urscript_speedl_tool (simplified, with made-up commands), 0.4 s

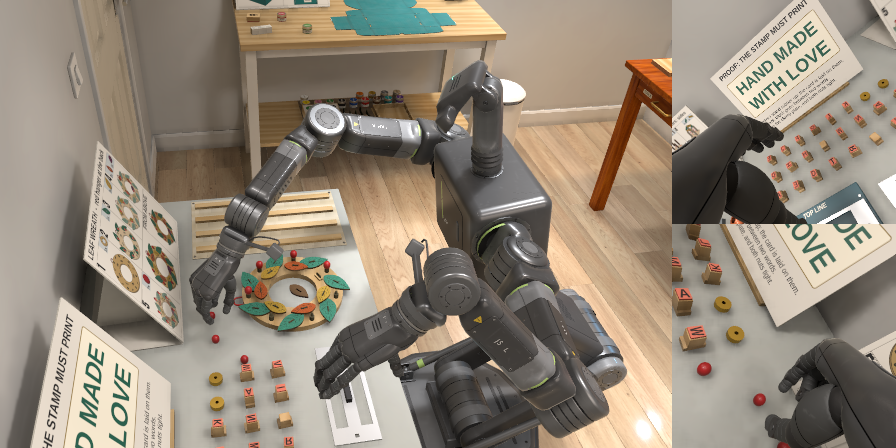R -212 1008 963, -1 100 -1, -66 -2 -75, 15, tips 14 25 125, 15 67 125, 7 43 74, -10 40 66, -21 39 59. L 63 790 637, -2 100 0, 98 2 17, 96, tips 15 12 123, 21 -106 124, 4 -106 125, -13 -107 122, -28 -104 102. Base. Camera 1898, 2 62 78, 100 -3 0

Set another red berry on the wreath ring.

right: speedl(in_tool([0.006, 0.025, 0.056, 0.00, 0.00, 0.00]), a=5)
right: rq_move(215)
right: set_thumb([0.000, 0.000, 0.000])
right: set_index([0.000, 0.000, 0.000])
right: set_middle([0.000, 0.000, 0.000])
right: set_ring([0.000, 0.000, 0.000])
right: set_little([0.000, 0.000, 0.000])
left: speedl(in_tool([0.001, 0.001, -0.001, 0.00, 0.00, 0.00]), a=5)
left: rq_move(0)
left: set_thumb([0.000, 0.000, 0.000])
left: set_index([0.000, 0.000, 0.000])
left: set_middle([0.000, 0.000, 0.000])
left: set_ring([0.000, 0.000, 0.000])
left: set_little([0.000, 0.000, 0.000])
set_base([0.000, 0.000, 0.000])
